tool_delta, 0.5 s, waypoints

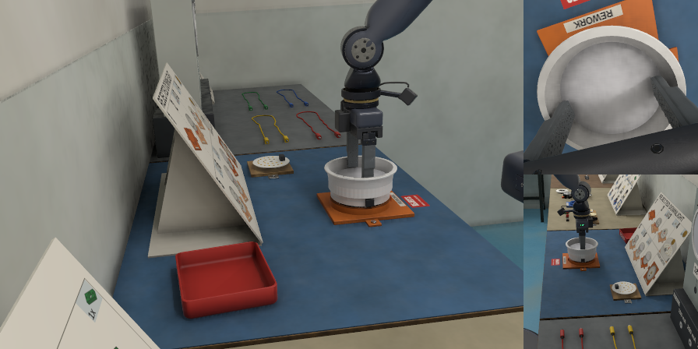R 169 326 914, 0 100 0, 12 0 -99, 83. Base. Camera 1225, -2 34 94, 100 5 0

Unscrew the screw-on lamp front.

R500500500500500475509 B500500500
